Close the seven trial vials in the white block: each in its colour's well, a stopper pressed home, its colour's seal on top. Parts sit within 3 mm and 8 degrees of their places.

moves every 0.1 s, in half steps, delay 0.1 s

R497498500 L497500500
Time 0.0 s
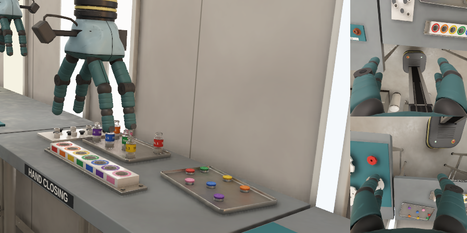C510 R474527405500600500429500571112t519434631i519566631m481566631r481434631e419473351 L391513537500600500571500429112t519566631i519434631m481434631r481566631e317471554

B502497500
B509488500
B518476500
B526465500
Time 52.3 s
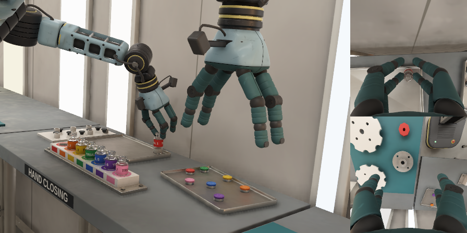C510 R523527398500600500429500571112t519434631i519566631m481566631r481434631e468473344 L498563548535590527561500420011t519514630i519486630m481484630r481516630e403497528

Li500510497
Lt500497499
Li500502500
hold
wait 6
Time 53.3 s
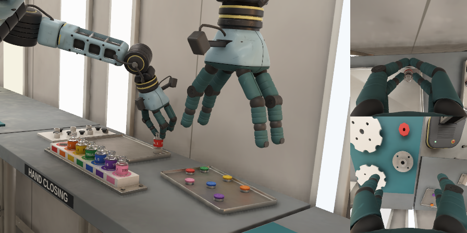C510 R523527398500600500429500571112t519434631i519566631m481566631r481434631e468473344 L498563548535590527561500420000t519509628i519494627m481485630r481515630e403497527

hold
L497492500
L494482498500498500500
L476468495500492500500
L453458490500484500500
L420456483499474502500
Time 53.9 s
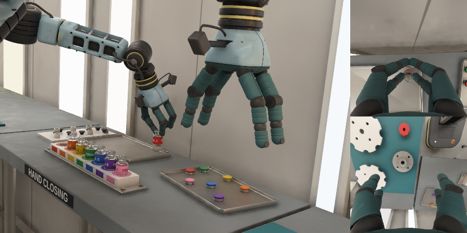C510 R523527398500600500429500571112t519434631i519566631m481566631r481434631e468473344 L496559547534590528563500423000t519509628i519494627m481485630r481515630e401494530

L392460477499468502500
L374470471499464502500
L368478469499462502500
L365484467499462502500
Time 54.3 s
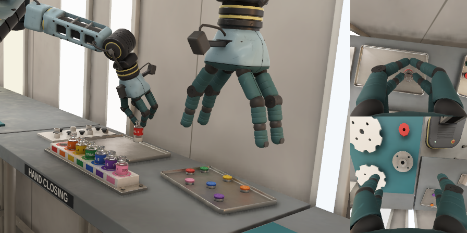C510 R523527398500600500429500571112t519434631i519566631m481566631r481434631e468473344 L478554543529590533576500435000t519509628i519494627m481485630r481515630e389486540

L364488469499462502500e429462535
L364490469499462502500
L364494469499462502500
L365498467499462502500
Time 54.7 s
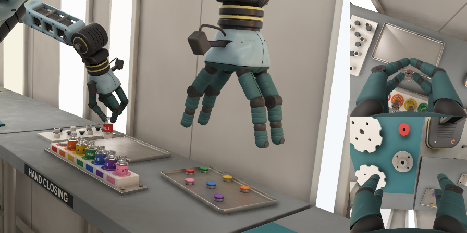C510 R523527398500600500429500571112t519434631i519566631m481566631r481434631e468474344 L457552538522590538588499452000t519509628i519494627m481485630r481515630e377481546

L367504468499462502500
L380510471500466503500
L401516476500470503500
L432518484500480503500
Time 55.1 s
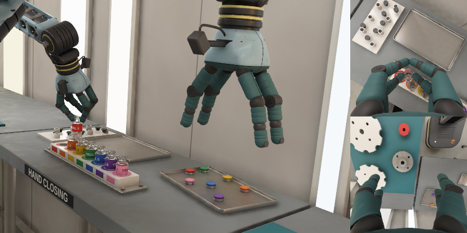C510 R523527398500600500429500571112t519434631i519566631m481566631r481434631e468474344 L438553534515590542595499469000t519509628i519494627m481485630r481515630e368480549

L462518491
L482512497499494502500
hold
hold
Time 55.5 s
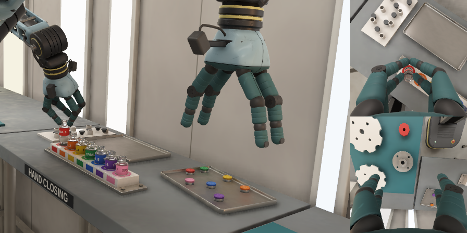C510 R523527398500600500429500571112t519434631i519566631m481566631r481434631e469474344 L434556533512590542596500474000t519509628i519494627m481485630r481515630e367481549

hold
L497500500
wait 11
L499502502
L500506503
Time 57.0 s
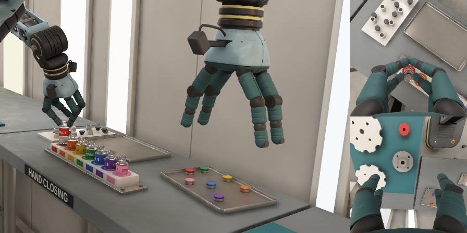C510 R523527398500600500429500571112t519434631i519566631m481566631r481434631e468474344 L434556533511590542597500474000t519509628i519494627m481485630r481515630e367481549

L500514503
L500522500
L498528499
L496528499
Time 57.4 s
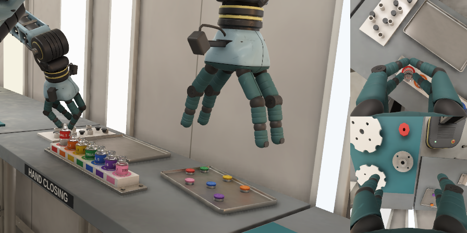C510 R523527398500600500429500571112t519434631i519566631m481566631r481434631e468474344 L434559533511590542597500474000t519509628i519494627m481485630r481515630e368483549

L497524500t500502501i500498501m500508498r500492498
L497516500t500507502i500491503m500501500r500499500
Lt500510503i500487504m500496501r500504501
L497504500t500509502i500488503r500504501
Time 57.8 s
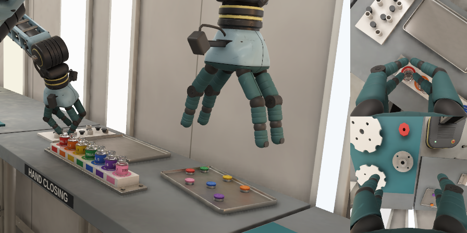C510 R523527398500600500429500571112t519434631i519566631m481566631r481434631e468474344 L434562533511590542597500474010t519514630i519488630m481483631r481516631e369484549

Lm500496500r500504500
Lm500498500
Lr500501500
hold
L496492502
L494478508500498500500
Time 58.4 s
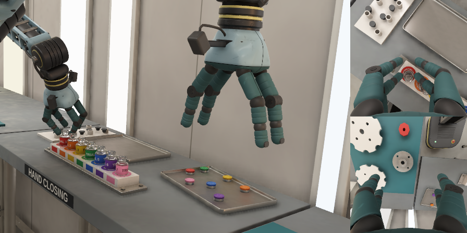C510 R523527398500600500429500571112t519434631i519566631m481566631r481434631e468474344 L434562533511590542597500474023t519520631i519481631m481480631r481520631e369484550

L487470528500494500500t500502500i500498500m500498500r500502500
L478472561500488500500e454484508
L466480589497482500500i500498500e441488509
L461490610497478500500
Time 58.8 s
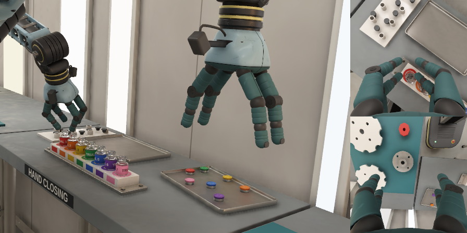C510 R523527398500600500429500571112t519434631i519566631m481566631r481434631e468474344 L432559539510590542597500478026t519521631i519479631m481479631r481521631e363482551

L457496618497476500500
L455502621497476500500
L454506623497476500500
L454508623497476500500
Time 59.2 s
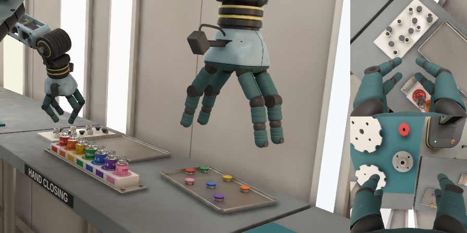C510 R523527398500600500429500571112t519434631i519566631m481566631r481434631e468473344 L426558557504591541600500490027t519522631i519479631m481478631r481522631e352483552

L454514623498476499500
L455518621498476499500
L457526615500478500500e487510500
L461532603500480500500
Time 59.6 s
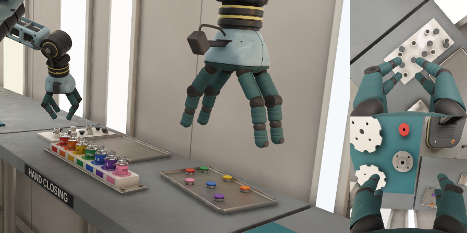C510 R523527398500600500429500571112t519434631i519566631m481566631r481434631e468473344 L419560577499592539600500503027t519522631i519479631m481478631r481522631e347486552

L470536577500484500500
L481534548500488500500
L491528523
hold
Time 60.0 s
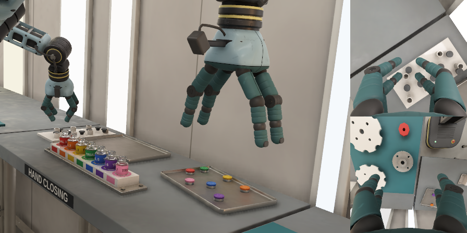C510 R523527398500600500429500571112t519434631i519566631m481566631r481434631e468474344 L415566589495592538599500512027t519522631i519479631m481478631r481522631e348488552

L497508500
hold
hold
hold
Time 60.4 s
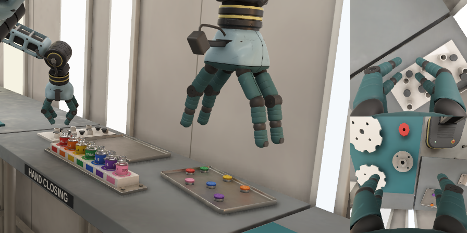C510 R523527398500600500429500571112t519434631i519566631m481566631r481434631e468474344 L414568589495592539599500513027t519522631i519479631m481478631r481522631e348488552

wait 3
L501498498
hold
hold
L498500499
hold
hold
L497510500
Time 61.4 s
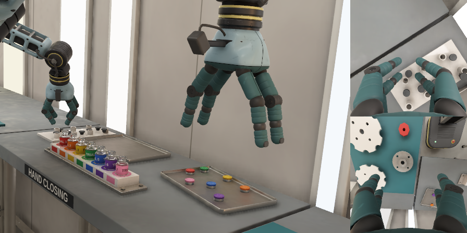C510 R523527398500600500429500571112t519434631i519566631m481566631r481434631e468474344 L415568589495592539599500513027t519522631i519479631m481478631r481522631e348488552

L499520502
L499526502
L499526502
L497520500
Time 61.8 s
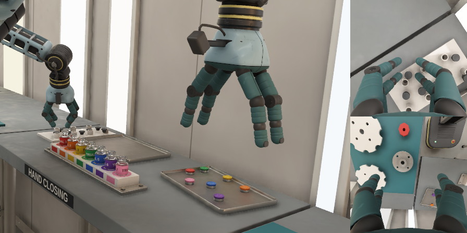C510 R523527398500600500429500571112t519434631i519566631m481566631r481434631e468474344 L415571590495592539599500513027t519522631i519479631m481478631r481522631e349489552

L497512500t500495500i500505500m500505500r500495500
L498506499
L498504499t500495500i500505500r500495500
Lt500495500i500505500m500505500r500495500
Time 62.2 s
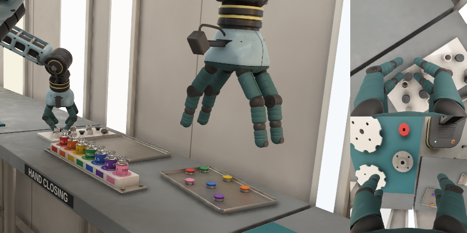C510 R523527398500600500429500571112t519434631i519566631m481566631r481434631e468474344 L415573590495592539599500513018t519517631i519483631m481482631r481518631e350490552

Lt500495500i500505500m500505500r500495500
Lt500495500i500505500m500505500r500495500
Lt500495500i500505500m500499500r500499500
Lt500495500i500505500m500499500
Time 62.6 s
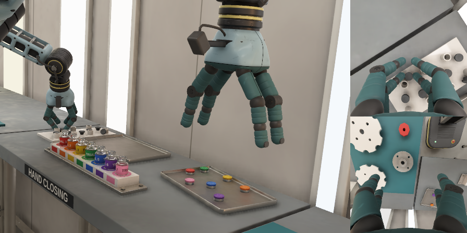C510 R523527398500600500429500571112t519434631i519566631m481566631r481434631e468474344 L415573590495592539599500513007t519511631i519488631m481485632r481517632e350490552

Lt500495500i500505500
Lt500495500i500505500
Lt500499499i500502499m500503499r500496499
Lt500497498i500506497m500508497r500492497
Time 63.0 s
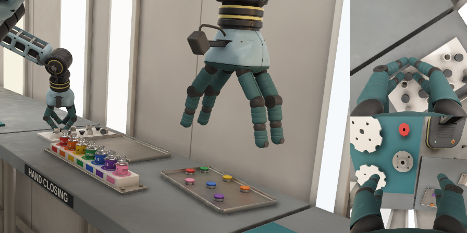C510 R523527398500600500429500571112t519434631i519566631m481566631r481434631e468474344 L415573590495592539599500513000t519506631i519492632m481484631r481517632e350490552

hold
Lt500496498i500506497m500508497r500491497
Lt500498499i500504498m500506498r500493498
hold
